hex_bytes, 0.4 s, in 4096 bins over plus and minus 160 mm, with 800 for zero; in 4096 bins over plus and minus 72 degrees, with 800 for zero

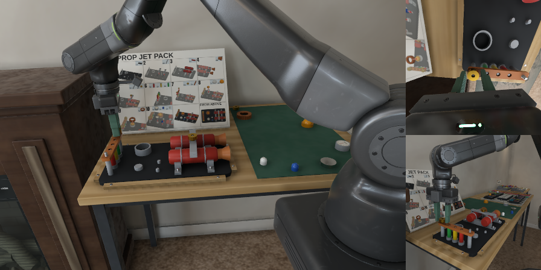R -281 340 730, 0 100 0, 23 0 -97, 34. Camera 1229, -2 45 89, 100 4 0

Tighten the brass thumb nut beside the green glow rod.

7F98058078027EF2ACB1A
